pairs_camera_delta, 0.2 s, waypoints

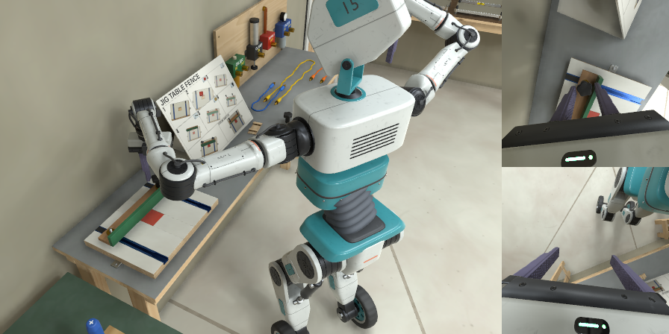R 466 -389 1532, 0 78 63, -88 31 -37, 128. L -310 32 1352, 0 77 64, 100 -1 0, 46. Base. Camera 965, 0 -77 -63

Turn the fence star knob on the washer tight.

R: position x=+0 y=+0 z=+0 | L: position x=+0 y=-1 z=+1 rotation rx=+0.0 ry=-0.1 rz=-0.1 grip=-6 | base forward=+0 left=+0 turn_left=+0.0
